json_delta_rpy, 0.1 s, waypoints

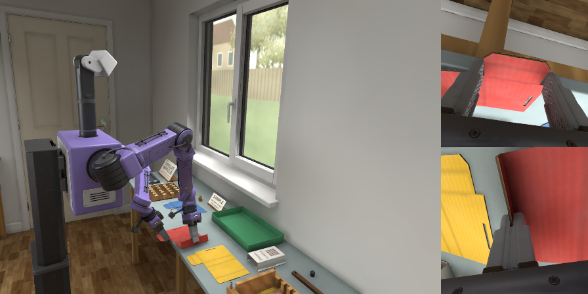R 445 -154 791, 1 -39 -92, 0 92 -39, 2. L 349 -18 780, 51 1 -86, -1 100 0, 69. Base. Camera -163 -1161 1486, 57 79 -22, 82 -58 4

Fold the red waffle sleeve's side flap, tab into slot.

{"right": {"position": {"x": 0.5, "y": 44.3, "z": 56.9}, "rotation": {"roll": -16.6, "pitch": 0.6, "yaw": -0.3}, "grip": 0.00}, "left": {"position": {"x": -1.4, "y": -0.2, "z": -0.9}, "rotation": {"roll": -0.2, "pitch": 1.0, "yaw": -0.5}, "grip": 0.70}, "base": {"forward": 0.0, "left": 0.0, "turn_left": 0.1}}
